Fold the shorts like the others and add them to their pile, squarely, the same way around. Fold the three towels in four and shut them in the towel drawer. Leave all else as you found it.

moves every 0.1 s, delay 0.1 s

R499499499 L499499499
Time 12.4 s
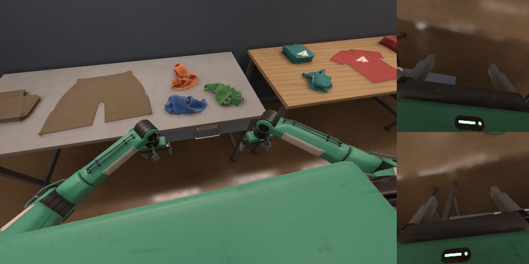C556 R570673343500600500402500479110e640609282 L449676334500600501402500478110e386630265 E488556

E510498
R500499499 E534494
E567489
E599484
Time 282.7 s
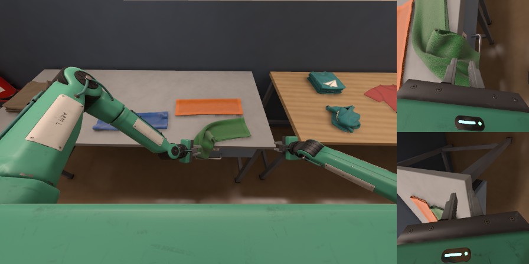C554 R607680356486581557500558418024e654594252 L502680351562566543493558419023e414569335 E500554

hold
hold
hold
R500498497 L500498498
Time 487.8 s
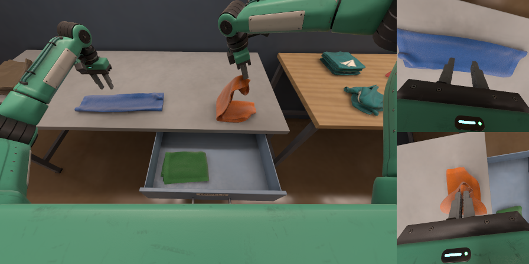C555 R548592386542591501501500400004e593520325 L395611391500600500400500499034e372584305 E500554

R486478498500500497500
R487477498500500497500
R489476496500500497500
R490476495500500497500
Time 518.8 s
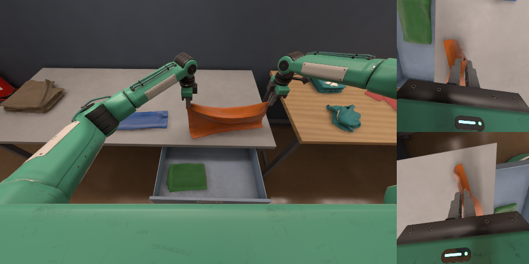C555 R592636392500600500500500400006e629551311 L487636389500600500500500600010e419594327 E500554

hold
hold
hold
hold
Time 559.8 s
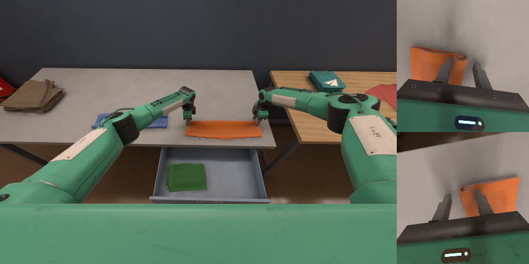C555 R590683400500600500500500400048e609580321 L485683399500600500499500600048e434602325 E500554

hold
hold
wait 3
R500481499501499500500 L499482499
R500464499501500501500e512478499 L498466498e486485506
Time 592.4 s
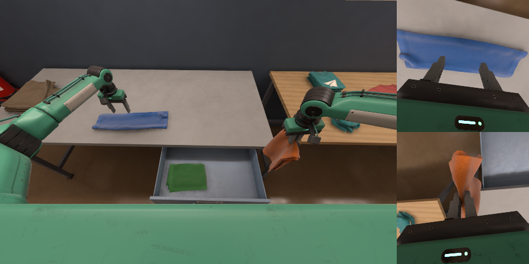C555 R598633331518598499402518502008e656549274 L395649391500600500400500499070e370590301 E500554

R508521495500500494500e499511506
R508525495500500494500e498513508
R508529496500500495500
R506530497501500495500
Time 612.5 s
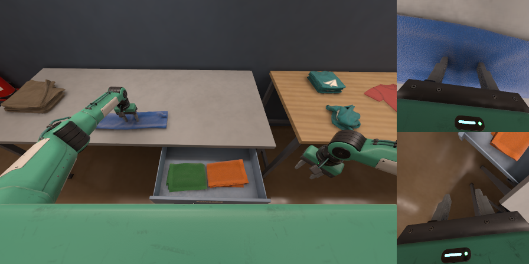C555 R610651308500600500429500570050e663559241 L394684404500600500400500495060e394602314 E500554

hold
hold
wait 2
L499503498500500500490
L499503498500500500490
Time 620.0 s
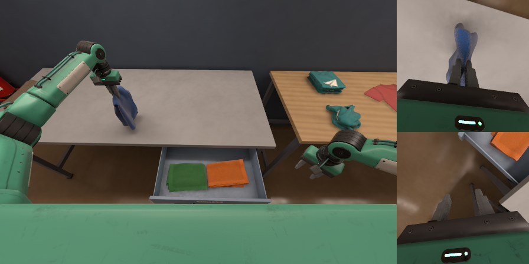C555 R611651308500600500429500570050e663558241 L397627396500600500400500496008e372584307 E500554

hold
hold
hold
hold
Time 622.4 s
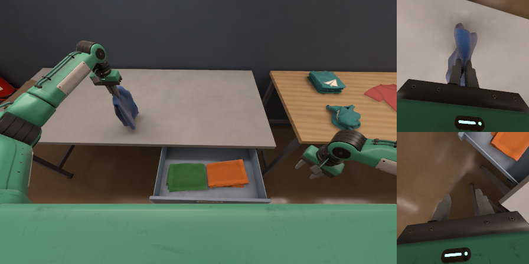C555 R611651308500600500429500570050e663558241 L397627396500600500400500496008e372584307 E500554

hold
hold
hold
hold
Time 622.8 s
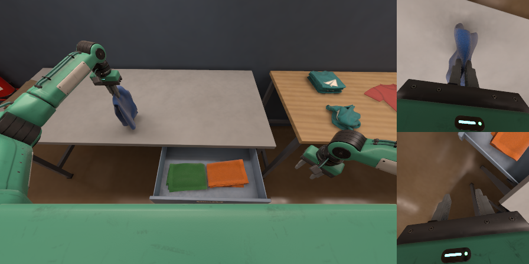C555 R611651308500600500429500570050e663558241 L397627396500600500400500496008e372584307 E500554

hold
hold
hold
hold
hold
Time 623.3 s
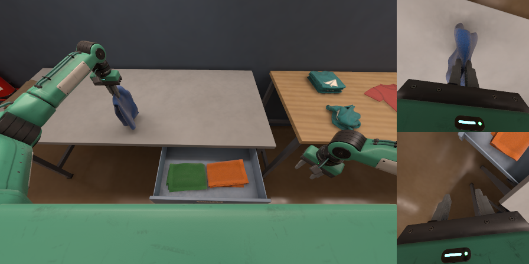C555 R611651308500600500429500570050e663558241 L397627396500600500400500496008e372584307 E500554

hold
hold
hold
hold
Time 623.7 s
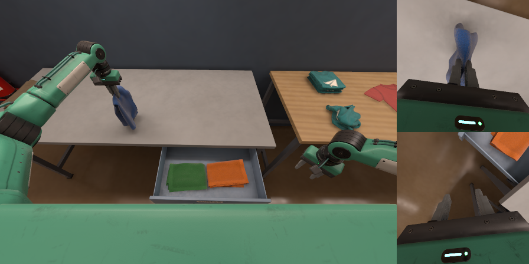C555 R611651308500600500429500570050e663558241 L397627396500600500400500496008e372584307 E500554

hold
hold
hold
L504498487500500501500
L508497476500501501500e488500488
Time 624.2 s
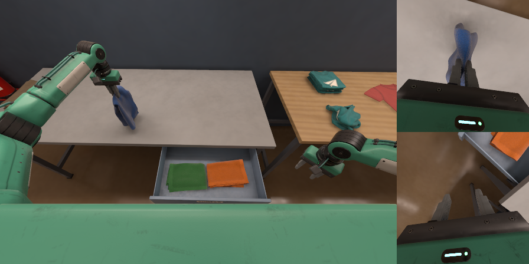C555 R611651307500600500429500570050e663558240 L397627396500600500400500495008e371584306 E500554

L510497470500501501500
L510497470
L510498471499501501500
L510498472
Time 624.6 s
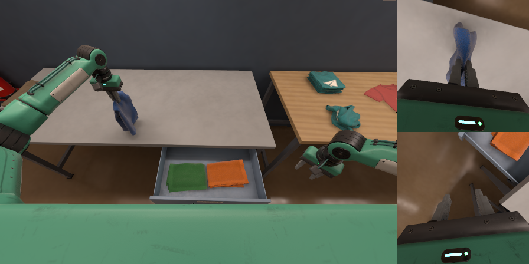C555 R611652308500600500429500570050e663559241 L402627385498600500400498496008e366585300 E500554

L511499472500501501500
L511498471500501501500
L511498471499501501500
L511498472499501502500
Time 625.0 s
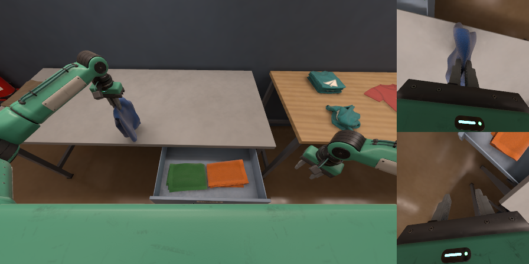C555 R611652308500600500429500570050e663559241 L406627373496600500400496498008e362586294 E500554

L511499472
L511500471500501502500
L511500469500501502500e493498491
L512500468500501502500
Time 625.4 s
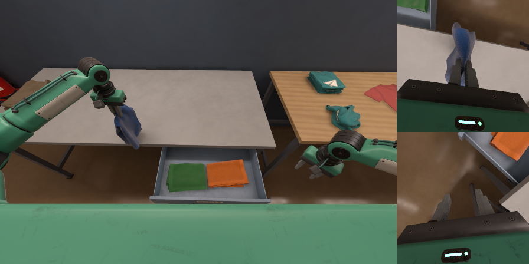C555 R611652308500600500429500570050e663559241 L411626362494600500400494499008e358586289 E500554

L513500468500501502500
L513501468499501502500
L513501470499501502500
L512502471500501502500
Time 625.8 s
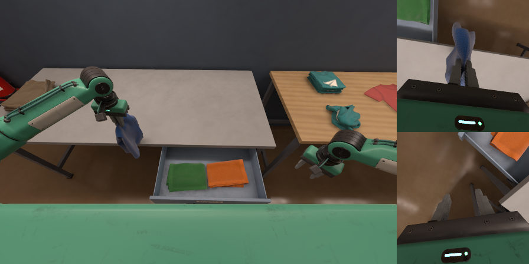C555 R611651308500600500429500570050e663559241 L417627349490600500400490500008e356586285 E500554

L510502472500501502500
L508502475500501502500
L507504479499501503500
L505507482499501504500
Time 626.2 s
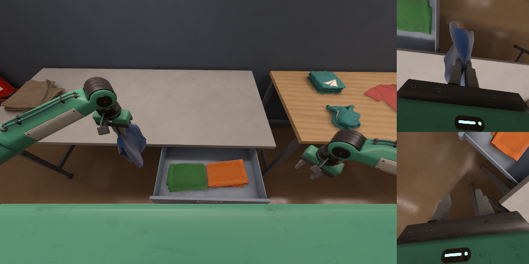C555 R611651308500600500429500570050e663559241 L422628337488599501401488501008e354587282 E500554

L503513484500501505500
L501520485500500505500
L501527486500500506500
L501531488500501506500
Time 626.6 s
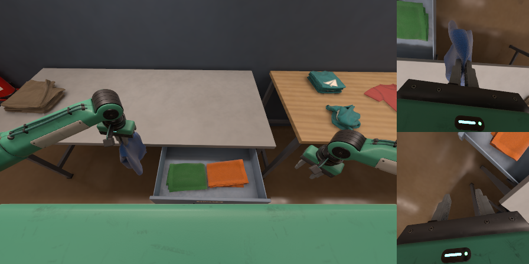C555 R611651308500600500429500570050e663559241 L423635330480598500402480502008e356591282 E500554

L501532491500501506500
L502531494501500505500e507511503
L505529496501500504500
L507527498
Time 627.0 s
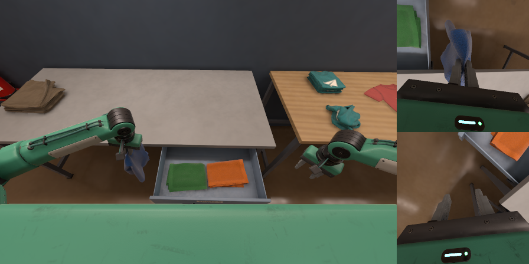C555 R611651308500600500429500570050e663559241 L424648327473596500404473502008e358595282 E500554

L509527499500500501500
L511528499500500501500
L514526499500500502500
L515524499
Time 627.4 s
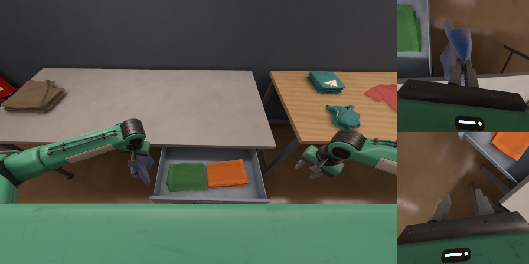C555 R611651308500600500429500570050e663559241 L428660327471596500404471502008e362601284 E500554

L517520499501500502500
L518518499501500503500
L521516499500500504500
L523514499500500504500
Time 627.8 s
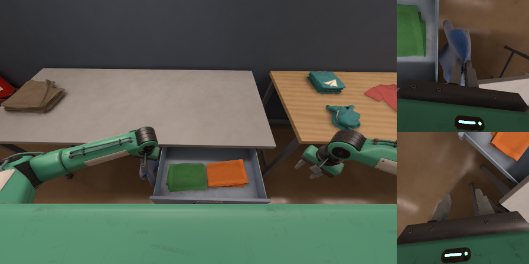C555 R611651308500600500429500570050e663559241 L435670327468595500405468502008e370609287 E500554

L526512499501501503500
L526510499501501503500
L517505499
L505501499500500501500
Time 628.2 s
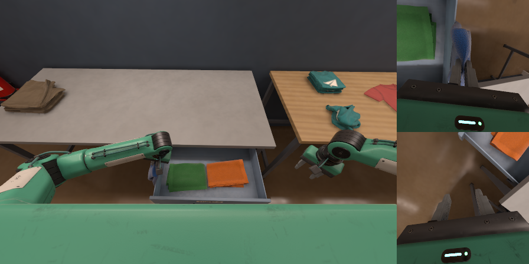C555 R610651308500600500429500570050e663559241 L446676327463593501407463502008e380616292 E500554

hold
hold
hold
hold
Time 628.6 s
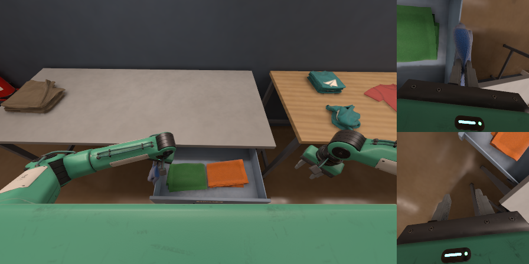C555 R610651308500600500429500570050e663559241 L448676327463593501407463502008e382617293 E500554

L499500500e501497504
hold
hold
hold
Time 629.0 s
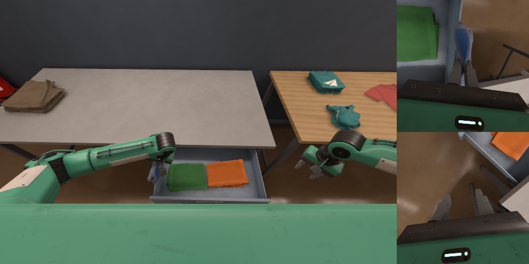C555 R610651308500600500429500570050e663559241 L448676327463593501407463502008e382616294 E500554

hold
hold
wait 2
L507503499500500504500e512500511
L514507499501500508500e523499521
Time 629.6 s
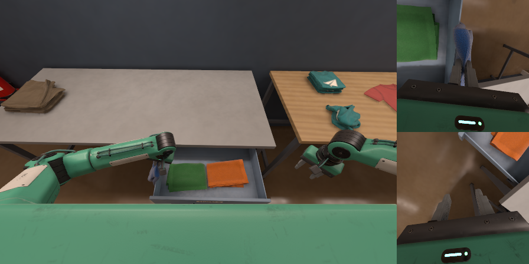C555 R611651308500600500429500570050e663559241 L449677327461592501408461502008e384616296 E500554

L518508500501500509500e528498525
L517508500500500508500e528496524
L516508500500500508500e529496523
L516508499501500508500e531496522
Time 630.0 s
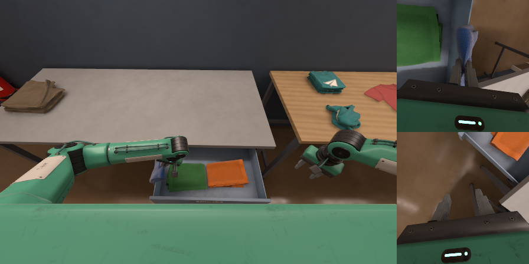C555 R610652308500600500429500570050e663559241 L455681327451587501413451502008e392616303 E500554

L517508499501500509500e533496521
L517507499500499508500e534495520
L517507499500499507500e534494518
L518508499501500507500e534494516
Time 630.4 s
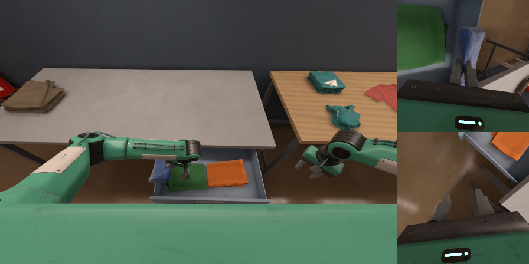C555 R610651308500600500429500570050e663559241 L463684327441580501420441501008e406614312 E500554

L518508500501500506500e534495514
L518508500500500505500e532494512
L518508500500500504500e532493511
L517508499500500504500e533494509
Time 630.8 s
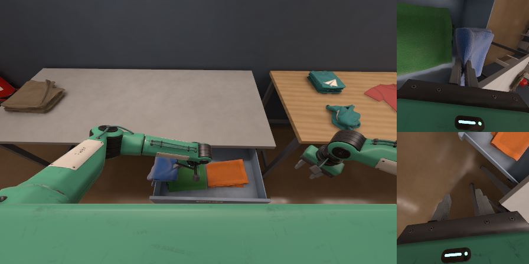C555 R610651308500600500429500570050e663559241 L471688327434575501425434501008e420612318 E500554

L518508499500500504500e534494508
L518508499500500504500e535494506
L518508500501500504500e535494504
L518509500501500503500e535495502
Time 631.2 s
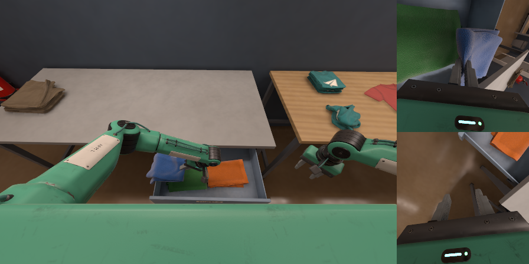C555 R610651308500600500429500570050e663559241 L479692327429571501429429501007e434609322 E500554

L519509499500500502500e530500498
L519508499e525505495
L519509499
L518509499
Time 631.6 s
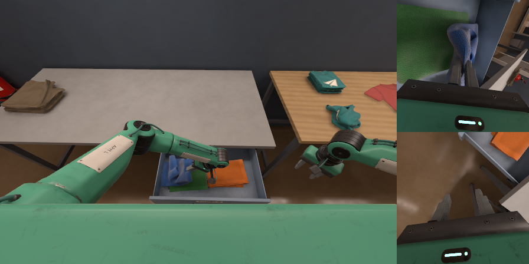C555 R610651308500600500429500570050e662559241 L487696327428569501431428501007e447609321 E500554

L518510500
L518510499
L518511499
L517513500
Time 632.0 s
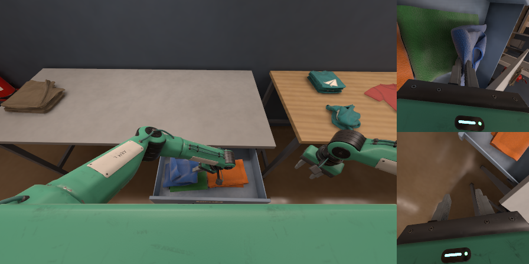C555 R610651308500600500429500570050e662559241 L495701327428569501431428501007e456612317 E500554

L516514499
L514513499
L508508499
hold
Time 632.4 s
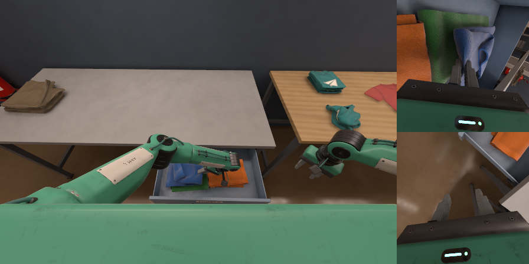C555 R610651308500600500429500570050e662559241 L502707327427569501431427501007e467617311 E500554

hold
hold
hold
hold
L503501499
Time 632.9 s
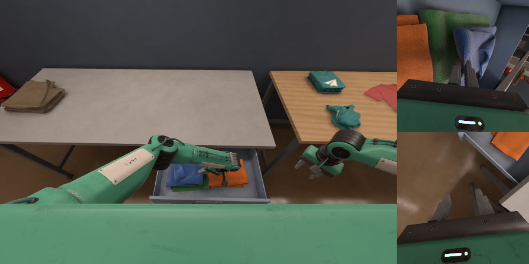C555 R610651308500600500429500570050e662559241 L502708327428569501431428501007e467616311 E500554

L506502499
L508503499501501499500
L507502500
L504501499
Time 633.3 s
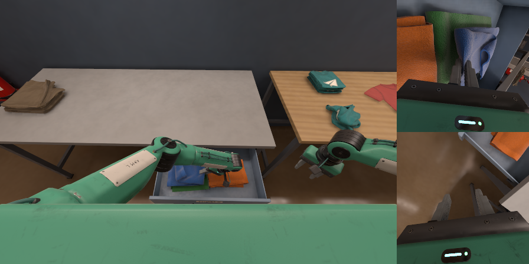C555 R610651308500600500429500570050e662559241 L504709327428569501431428501007e469617309 E500554

L501499499500500500500
L499499499
hold
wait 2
L499499499500500500520
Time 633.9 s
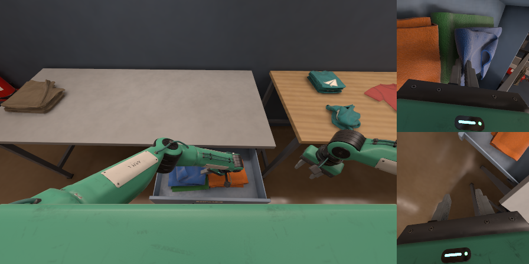C555 R610651308500600500429500570050e662559241 L506709327428570502430428501007e470617309 E500554

hold
hold
hold
hold
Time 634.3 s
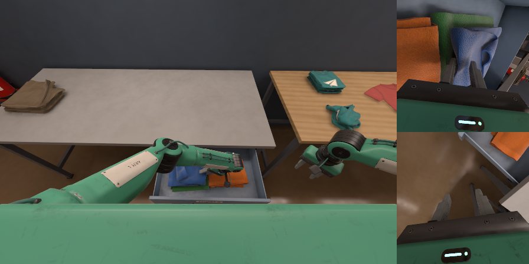C555 R610651308500600500429500570050e662559241 L505709327428570502430428501027e470617309 E500554

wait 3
L506493500500500496500
L512486500500500492500
L514482500499500490500
L512481499499500490500
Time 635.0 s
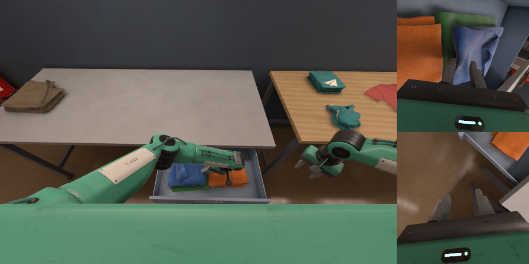C555 R610651308500600500429500570050e662559241 L509705328434575502425434501027e468616311 E500554

L509480499499500491500
L507480498498502491500
L501480499496505490500
L495481499494509490500
